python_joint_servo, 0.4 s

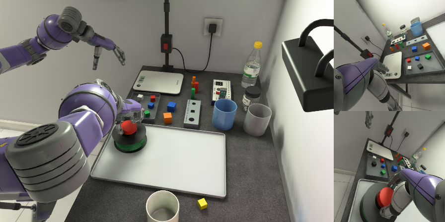R joints 148 33 -115 116 -114 50 -115, 529 -11 79, 0 0 -100, 86 50 0, 62, tips 15 8 124, 23 85 125, 6 85 125, -10 40 66. L joints 84 61 -22 119 61 -95 36, 527 299 151, 0 0 -100, -100 0 0, 96, tips 15 12 123, 21 -106 124, 4 -106 125, -13 -107 122. Torso joints 256. Base. Camera 444 -609 649, 27 71 -65, 94 -35 0
right.servo_j([2.576, 0.569, -2.000, 2.018, -1.997, 0.869, -2.002])
right.gripper.move(0.062)
right.move_thumb(0.015, 0.008, 0.124)
right.move_index(0.023, 0.085, 0.125)
right.move_middle(0.006, 0.085, 0.125)
right.move_ring(-0.010, 0.040, 0.066)
left.servo_j([1.469, 1.072, -0.386, 2.076, 1.060, -1.662, 0.625])
left.gripper.move(0.096)
left.move_thumb(0.015, 0.012, 0.123)
left.move_index(0.021, -0.106, 0.124)
left.move_middle(0.004, -0.106, 0.125)
left.move_ring(-0.013, -0.107, 0.122)
torso.move(0.256)
base.move(0.000, 0.000, 0.000)

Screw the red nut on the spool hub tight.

right.servo_j([2.583, 0.578, -2.006, 2.028, -1.997, 0.867, -1.999])
right.gripper.move(0.049)
right.move_thumb(0.015, 0.011, 0.124)
right.move_index(0.023, 0.075, 0.125)
right.move_middle(0.006, 0.075, 0.125)
right.move_ring(-0.010, 0.041, 0.066)
left.servo_j([1.468, 1.072, -0.386, 2.076, 1.059, -1.661, 0.625])
